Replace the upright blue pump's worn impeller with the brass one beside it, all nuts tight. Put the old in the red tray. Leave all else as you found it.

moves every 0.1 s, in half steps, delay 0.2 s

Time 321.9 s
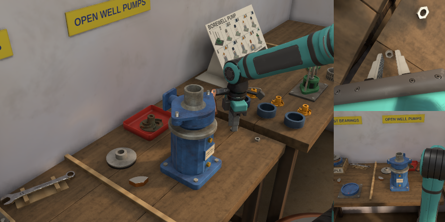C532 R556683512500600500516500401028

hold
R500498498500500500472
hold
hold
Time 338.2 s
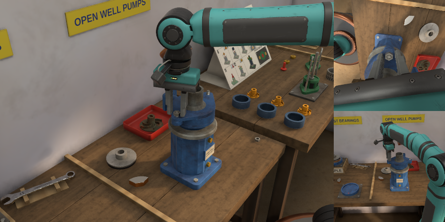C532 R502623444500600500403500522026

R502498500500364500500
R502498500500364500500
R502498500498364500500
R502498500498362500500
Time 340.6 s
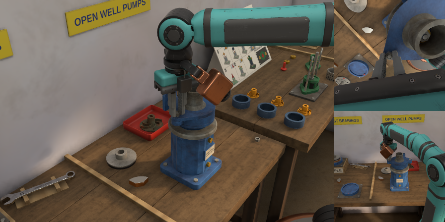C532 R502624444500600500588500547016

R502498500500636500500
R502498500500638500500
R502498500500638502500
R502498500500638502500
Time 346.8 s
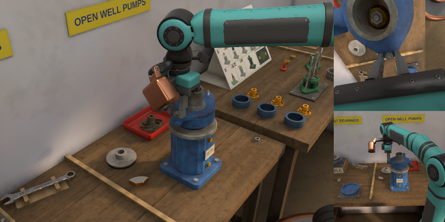C532 R502624444500600501576501435026

R502498500500364498500
R502498500500396498500
R502498500500442500474
R502498500500478500500
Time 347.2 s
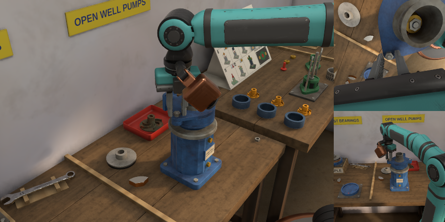C532 R502624444499600500599500513026

hold
hold
R502498498500502500500
R502498498500534500500
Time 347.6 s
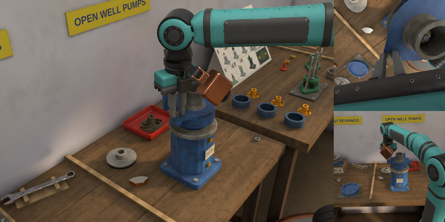C532 R502624444500600500588500547016

R502498498500578500500
R502498500500616500500
R502498500500632500500
R502498500500636500500
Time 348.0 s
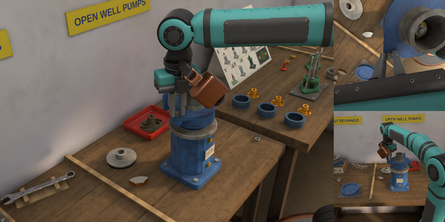C532 R502624444500600500598500522016

R502498500500636500500
R502498498500636500500
R502498498500638502500
R502498498500638502500
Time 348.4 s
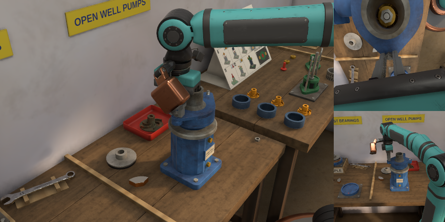C532 R502624444500600500582500443016

R502498498500638502500
R502498500500636502500
R502498500500636502500
R502498498500636502500
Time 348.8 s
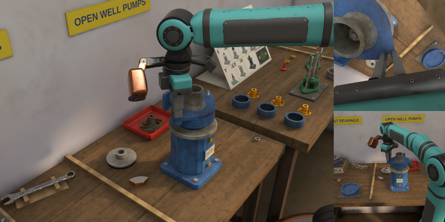C532 R502624444500600500523500403016

R502498498500638500500
R502498498500638500500
R502498498500638500500
R502498498500636500500
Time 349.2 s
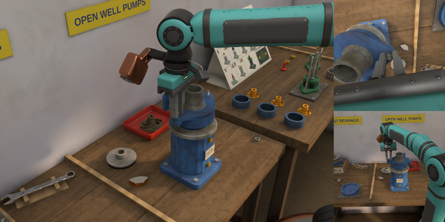C532 R502624444500600500436500423016

R502498498500636500500
R502498498500636500500
R502498498500638500500
R502498498500638500500
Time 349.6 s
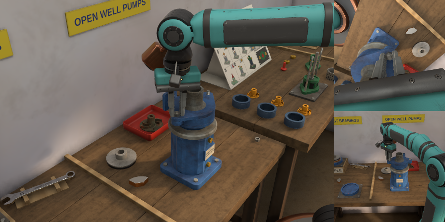C532 R502624444500600500400500495016

R502498498500638500500
R502498498500636500500
R500498498500636500500
R500498498500636500500
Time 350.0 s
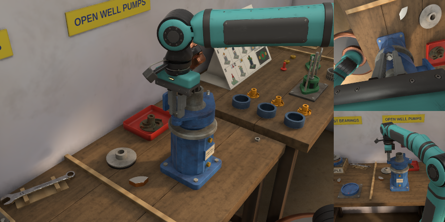C532 R502624444500600500430500571016

R500498498500612500500
R500498498500568500500
hold
R502498498500508500500
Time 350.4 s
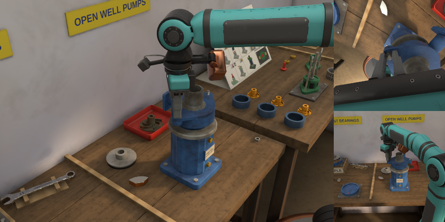C532 R502624444500600500497500600016

hold
hold
hold
R500498498500498500510
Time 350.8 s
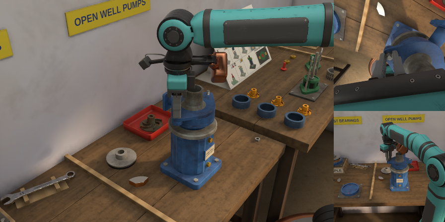C532 R502624444500600500504500600016

hold
hold
R502498500
R502496500500476500500
R502496500500432500500
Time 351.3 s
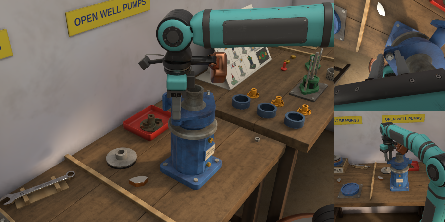C532 R502624444500600500504500600026

R502498500500392500500
R502498500500370500500
R502498500500364500500
R502498500500362502500
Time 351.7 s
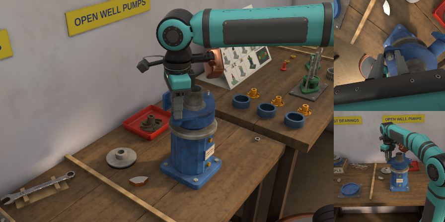C532 R502624444500600500471500596026

R502498500500362502500
R504498500500362502500
R502498500502362500500
R502498500502362500500
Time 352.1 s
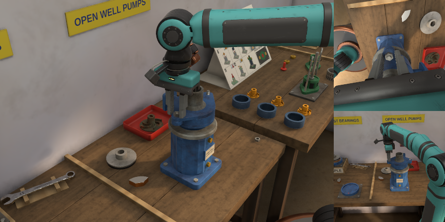C532 R502624444500600500410500544026

R502498498500364500500
R502498498500364502500
R502498500500364502500
R502498500500362502500
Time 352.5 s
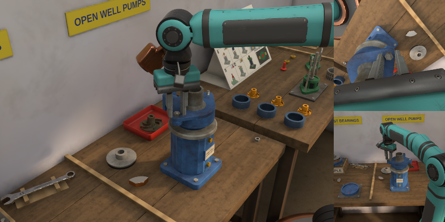C532 R502624444501600500407501463026

R502498500500362500500
R502498500500362500500
R502498500500364500500
R502498500500364500500
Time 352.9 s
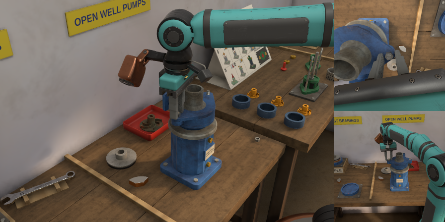C532 R502624444500600500455500411026

R502498500500364500500
R502498500500362498500
R502498500500362498500
R502498498500362498500
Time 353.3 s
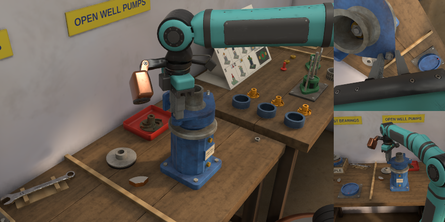C532 R502624444499600501545501411026

R502498498500364500500
R502498500500364500500
R502498500500364498500
R502498500500380498500
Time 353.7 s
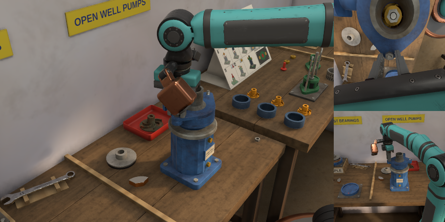C532 R502624444500600501593500464026

R502498500500422498500
R502498500500464500474
hold
hold
